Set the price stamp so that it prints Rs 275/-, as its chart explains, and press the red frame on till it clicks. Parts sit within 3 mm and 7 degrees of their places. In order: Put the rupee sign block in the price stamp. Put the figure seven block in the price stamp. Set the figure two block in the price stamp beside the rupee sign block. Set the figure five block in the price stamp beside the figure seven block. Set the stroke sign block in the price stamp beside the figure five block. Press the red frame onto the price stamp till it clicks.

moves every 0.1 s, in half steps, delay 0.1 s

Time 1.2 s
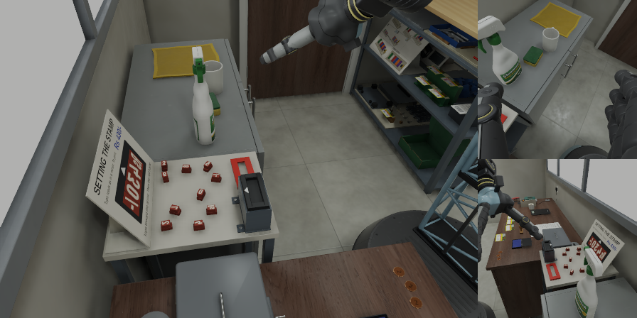C543 R531576435459564565579489560152t500408676i530590678m500590678r470590678e611430407

hold
Ri500503499r500503499
Ri500513494r500513494
Ri500520490r500520490
Ri500528482r500528482
Ri500522485r500522485
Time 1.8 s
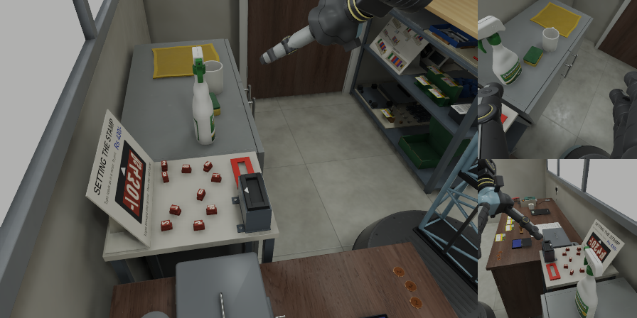C543 R531576435459564565579489560152t500408676i530605671m500590678r470605671e611430407

Ri500515489r500515489
Ri500507494r500507494
hold
Ri500502498r500502498
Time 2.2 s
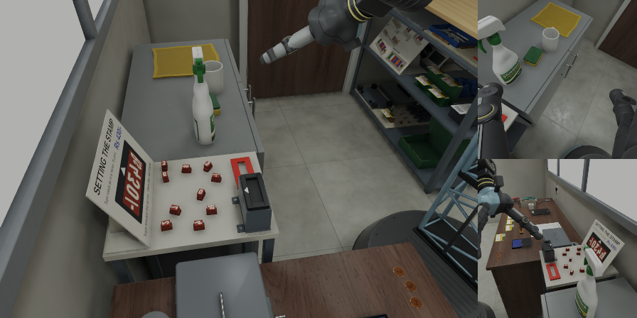C543 R531576435459564565579489560152t500407676i530622659m500590678r470622659e611430407

Ri500504496r500504496
Re503498483
Re504498473
Re504498470
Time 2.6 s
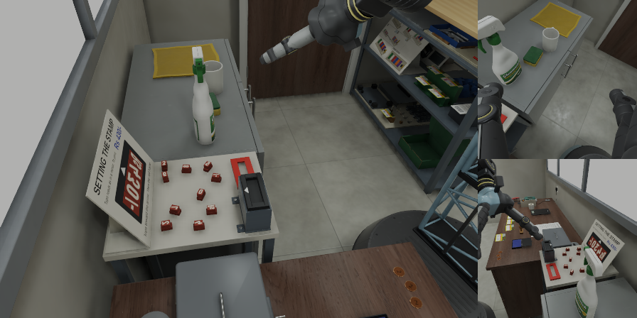C543 R531576436459564565579489560152t500407676i530622659m500590678r470622659e612430406

Re504498473
Re504498473
Re503498475
Re503498475
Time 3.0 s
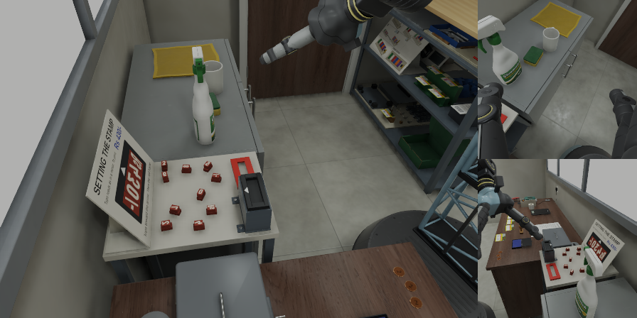C543 R531576435459564565579489560152t500407676i530622659m500590678r470622659e612429399

Re503500475
Re504500473
Re504500473
Re504500473
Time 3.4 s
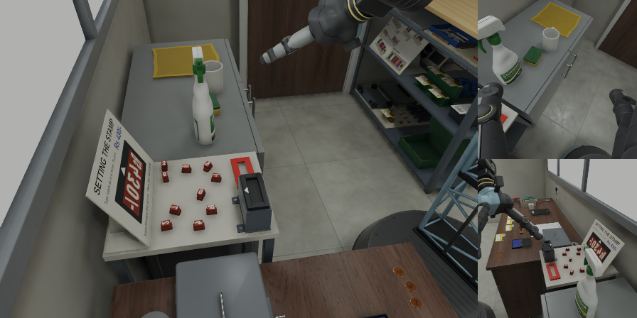C543 R531576435459564565579489560152t500407676i530622659m500590678r470622659e613429395

Re503500475
Re501502473
Re503502472
Re503502472
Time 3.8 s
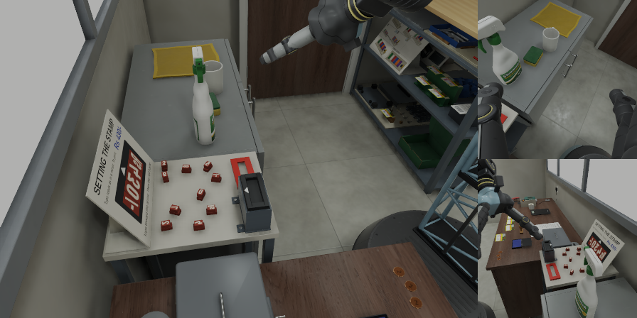C543 R531576435459564565579489560152t500407676i530622659m500590678r470622659e614429388

Re504502473
Re503502472
Re503504472
Re503504472
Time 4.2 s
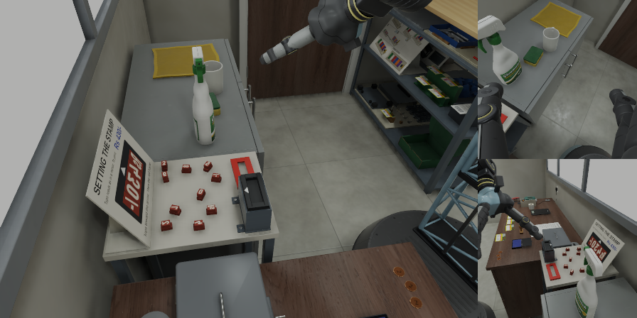C543 R531576435459564565579489560152t500407676i530622659m500590678r470622659e614430383

Re503504472
Re503504472
Re504504470
Re503506469
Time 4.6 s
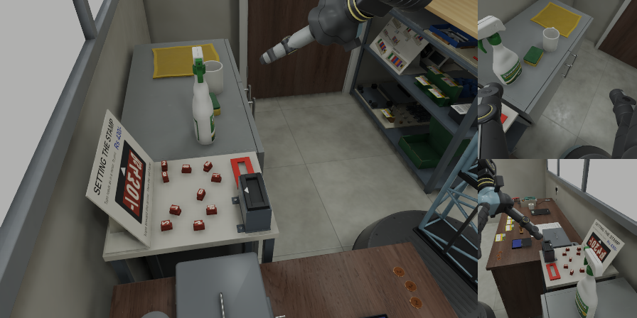C543 R531576435459564565579489560152t500407676i530622659m500590678r470622659e615431377

Re503506469
Re503506469
Re504508467
R499498496t500503500i500503497m500498500r500503497e504506470
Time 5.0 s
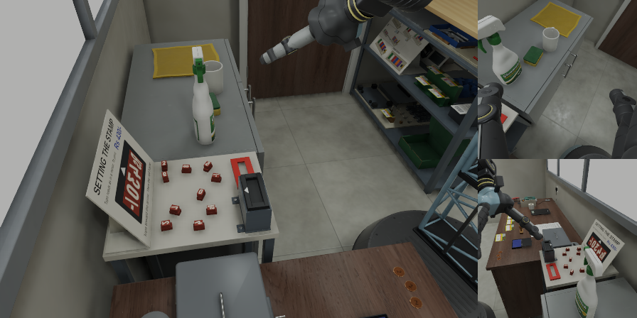C543 R531576435459564565579489560152t500407676i530622659m500590678r470622659e615432371

R493498490499496499500t500506500m500494500e504502484
R487500485497492497500t500509500m500491500
R483500478494488497500t500510500i500503497m500490500r500503497
R476500468494484497500t500510499m500490499
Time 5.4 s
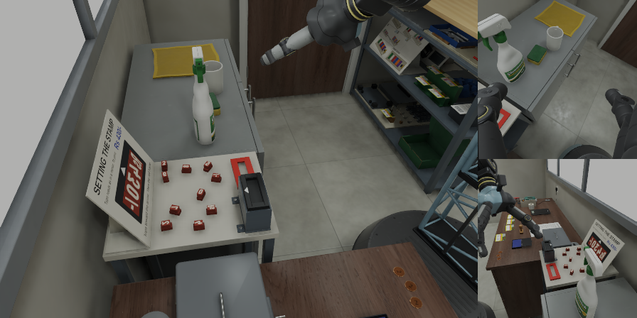C543 R528576432457566562576489564141t500416676i530621660m500581679r470621660e616432369

R467498456493480496500t500509499m500490499
R460500449491478494500t500507500m500489500
R457502447490476493500t500506500m500489500
R458510448491474492500t500506500m500489500
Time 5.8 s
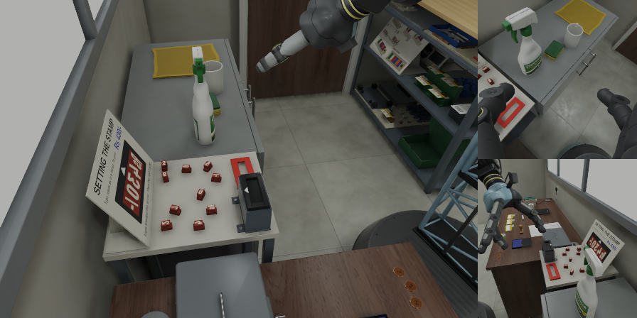C543 R521576422451571551565490575118t500426676i530621661m500568678r470621661e617431370

R458520448491474492500t500507500m500489500
R458530448491474492500t500508500m500489500
R460534449491474492500t500508499m500488500
R460536449491476492500t500509500m500488500
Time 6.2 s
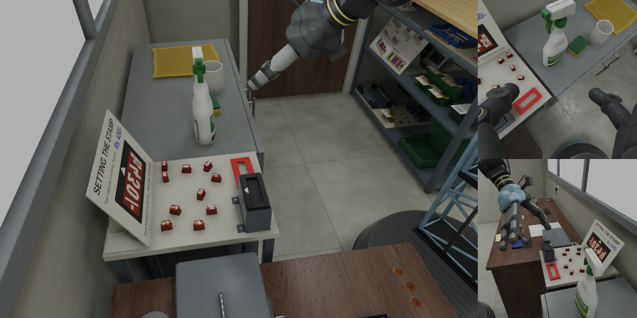C543 R513581413448575540552491585100t500432676i530620661m500556678r470621661e614433370

R460536449491476492500t500509500m500488500
R458536448493476490500t500509500m500488500
R458536451493474490500t500509500m500488500
R458536448493474490500t500509500m500488500
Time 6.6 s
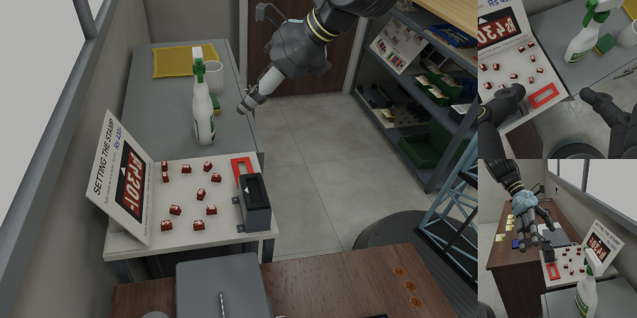C543 R505589402448581528537492593076t500442676i530620661m500542678r470620661e607438368

R456534451494476492500t500509500m500488500
R457536450496476490500t500510500m500488500
R458536448496474490500t500511500m500494500
R458536448494474489500t500512500m500495500
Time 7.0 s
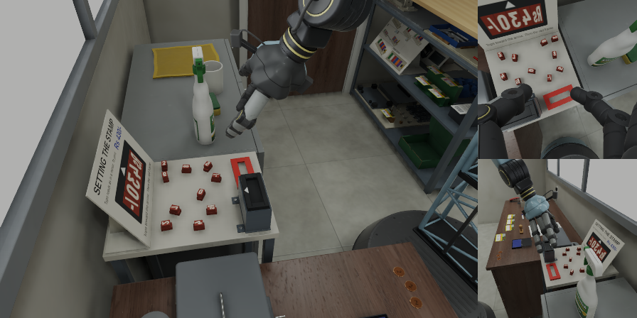C543 R495598390450586514517494598050t500454676i530620661m500527678r470620661e597445366

R457534452496476490500t500512500m500496500
R456536448497476489500t500512500
R457536447497476489500t500512500
R460534452497476492500t500503499m500496499
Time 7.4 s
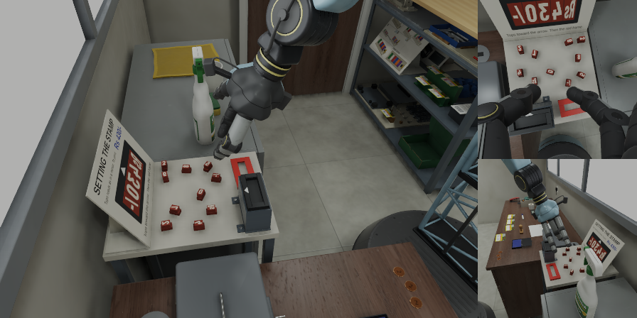C543 R487605380456590504500495600033t500467676i530620661m500523678r470620661e589454360

R469526464499482493500t500514496i500502498m500478492r500502498
R479518476499488496500t500503500i500504496m500501500r500504496
R490508485t500504501m500505502
R497502497500498500500i500503497r500503497
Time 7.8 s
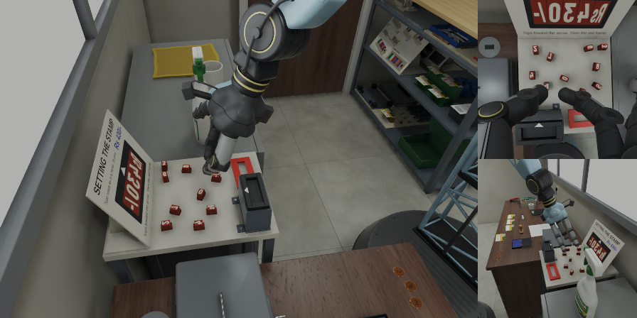C543 R482610374459591500490496599021t500474675i530620661m500518677r470620661e585459358

hold
Rt500501500m500502500
R500504497i500506494r500506494
R500518494
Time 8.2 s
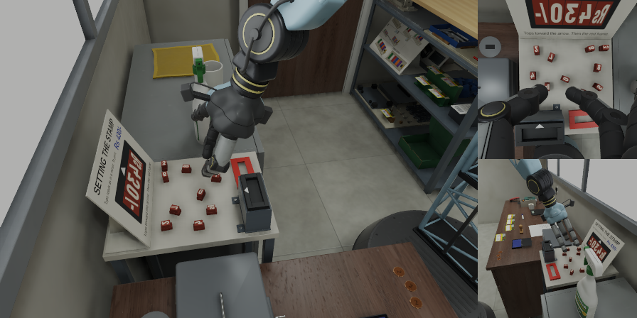C543 R482610374459591500490496599025t500474676i530618663m500523678r470618663e585459358

R501540490500498500500
R501562487
R503574489
R501574490
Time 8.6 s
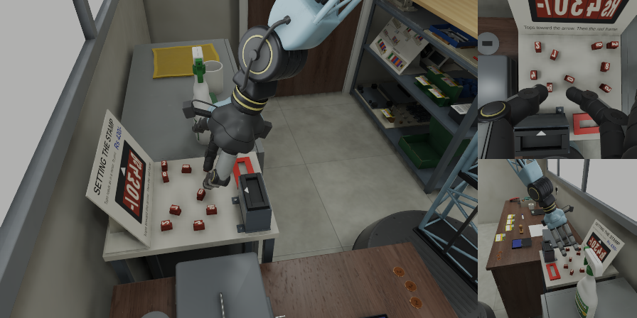C543 R482621371459591499489496599025t500474676i530619662m500523678r470619662e579465361

R500566492
R500552492
R501538496
hold
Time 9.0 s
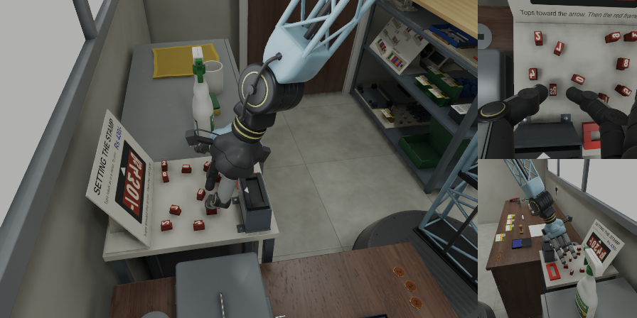C543 R482632370459591500489496599025t500474676i530619662m500523678r470619662e571470368

R500504500
hold
hold
R500514500499498499500t500503500m500498500
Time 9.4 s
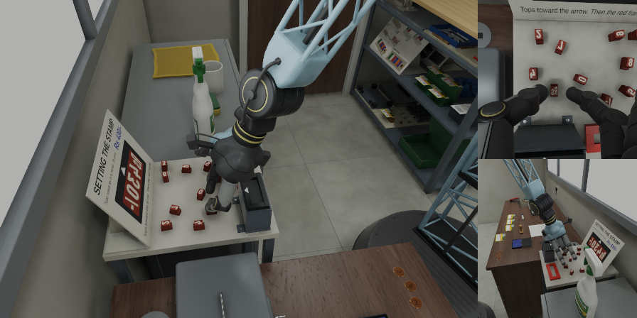C543 R482633370459591499489496599025t500474676i530619662m500523678r470619662e571471369

R501526499t500508497i500505496m500488496r500504496
R500532500t500501500i500506495m500499500r500506495
R500526497t500506499i500505496m500493498r500505495
R500518497t500499501i500504497m500504502r500504497
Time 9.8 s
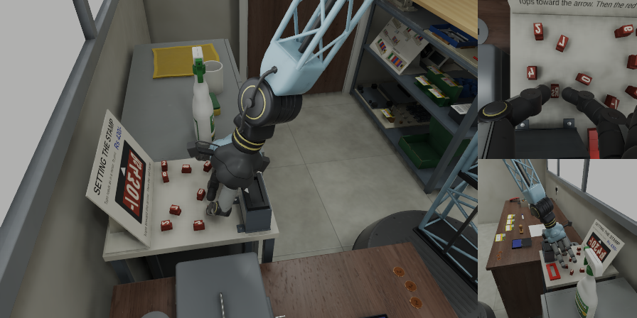C543 R482638369460592499488496599016t500478675i530623658m500518677r470622660e567474373

R500516500r500503497
hold
hold
hold
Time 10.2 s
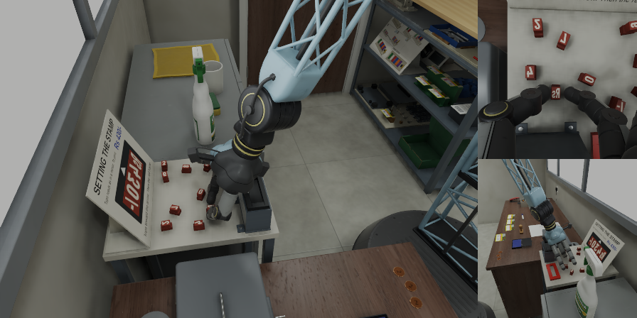C543 R482640369460592498488496599018t500478676i530624658m500520678r470624657e566475375

hold
Rt500501500m500499500
Rt500504500m500495500
hold
Rt500504500m500495500
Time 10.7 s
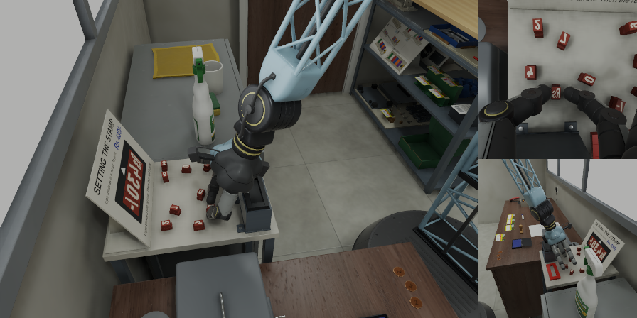C543 R482640369460592498488497599013t500480676i530624658m500517678r470625657e566475376

Rt500504500m500495500
Rt500501500m500498499
Rt500503499i500499500m500494498r500497502
Rt500506497i500495504m500490495r500493506
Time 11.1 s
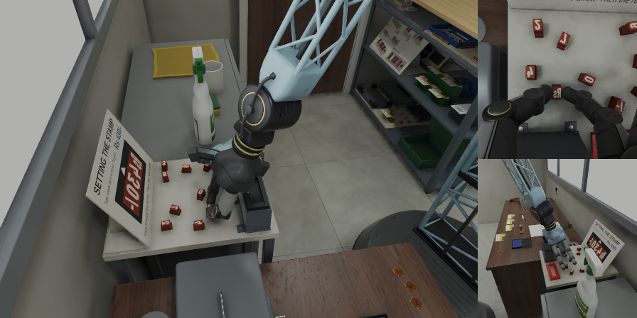C543 R482640369460592498488497599010t500482676i530623658m500515678r470624657e566475376

Rt500507497i500492507m500489495r500493506
R500492500t500508497i500492506m500488495r500492506
R500482500i500494504m500489496r500492506
R503468500i500495504r500492506
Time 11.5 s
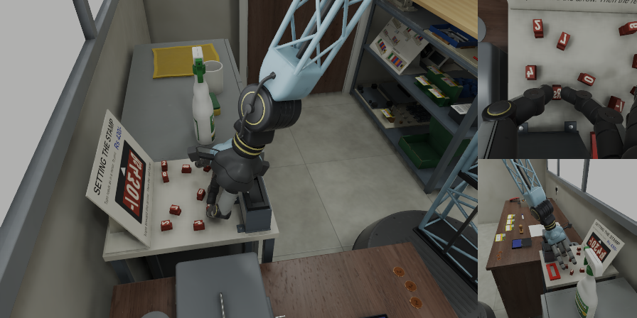C543 R482639369460592498488497599008t500483675i530612667m500514677r470615665e567474375

R509460503i500493504r500492505
R521448507501498501500i500493504r500492505
R537440511i500495503r500492505
R555432518500498500500i500494503r500492505
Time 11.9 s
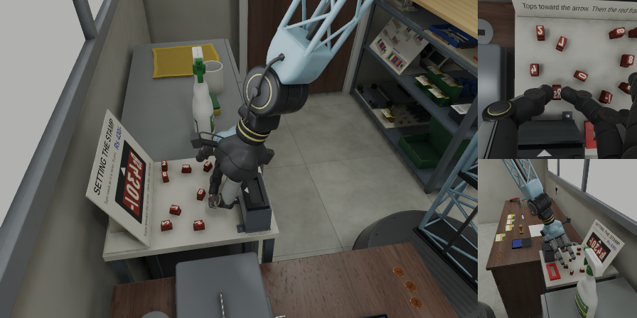C543 R486629371459591498487496599008t500483675i530605672m500514678r470605671e573466374

R567432521499498499500i500494503r500492504
R568442522
R564460521500498500500i500496502r500496502
R554484516i500496502r500497501
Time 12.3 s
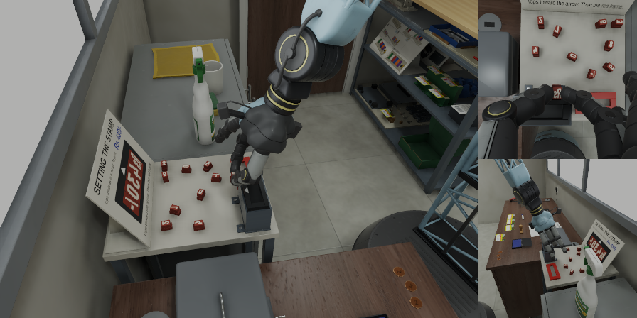C543 R499617374459591498486496599008t500483675i530599675m500514678r470597675e582452385

R541498515500498497500
R523504508
hold
R501502501500500500500
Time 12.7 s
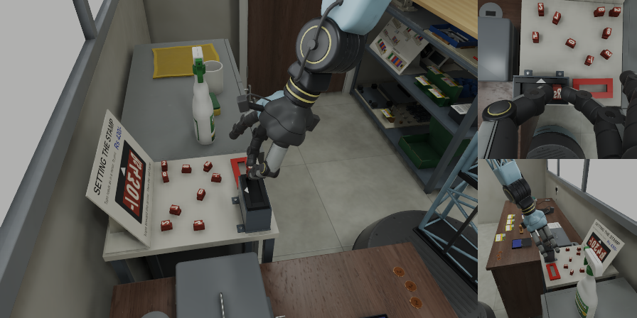C543 R505617376459591497485496599008t500483675i530596676m500514678r470595676e584450391

hold
hold
hold
R500504497500502500500
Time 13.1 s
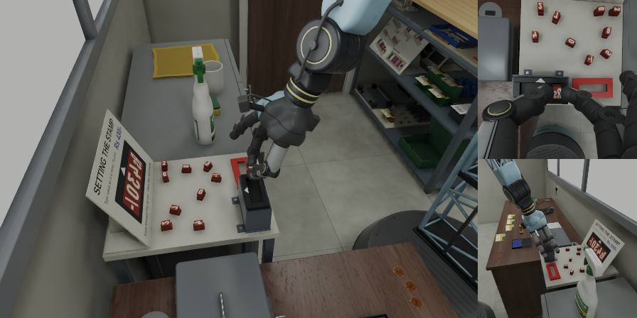C543 R505617376459591497485496599008t500483675i530596676m500514678r470595676e583450392

R500508497
R500512497500502500500
R499512499500502500500
R499510501e492508503
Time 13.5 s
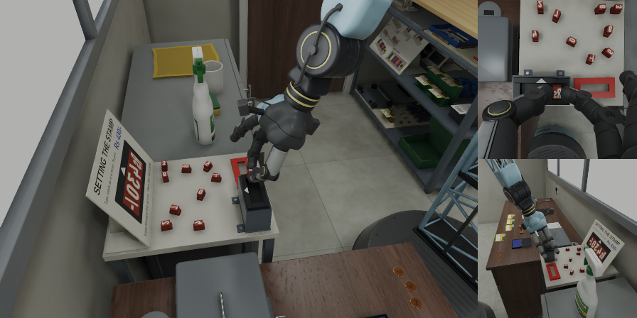C543 R505619376459591498486496599008t500483675i530596676m500514678r470595676e582451392

R499510501e493508507
R500510500e492508511
R500512500e490508513
R501512499e489508511
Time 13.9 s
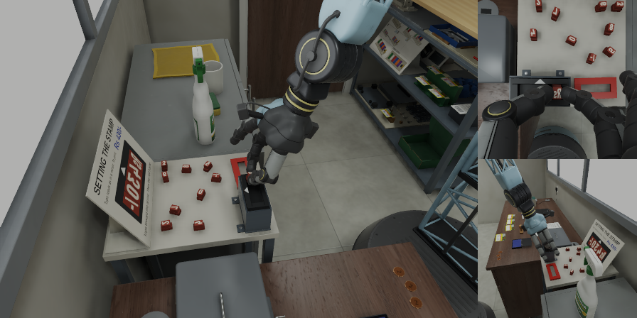C543 R505621376459591498487496599008t500483675i530596676m500514678r470595676e580453394

R501512501e490510510
R500510503e490508510
R500500500
hold
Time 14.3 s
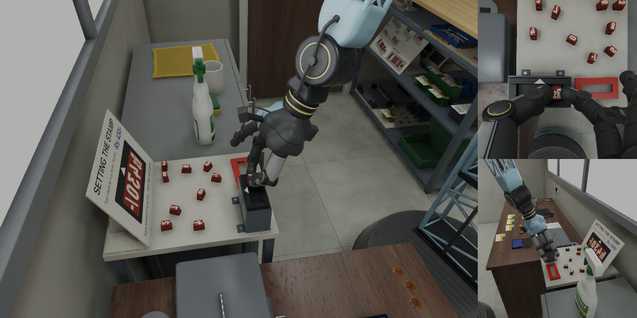C543 R505622376459591498487496599008t500482675i530596676m500514677r470595676e579454395

hold
hold
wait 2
Rt500505498i500499500m500494498
Rt500501500i500499500m500499500
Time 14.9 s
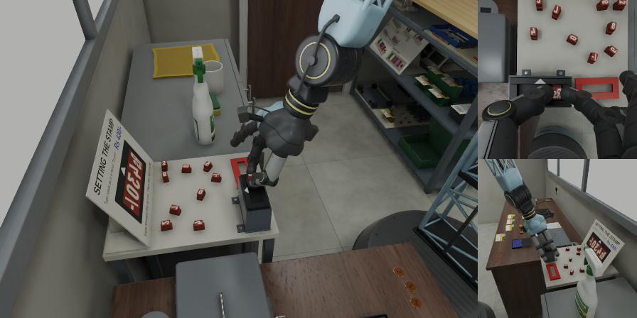C543 R505622376459591498487496599008t500482675i530596676m500514677r470595676e579454394

Rt500499500i500501500m500501500
Ri500501500
Rt500499500m500501500
Rt500499500m500501500
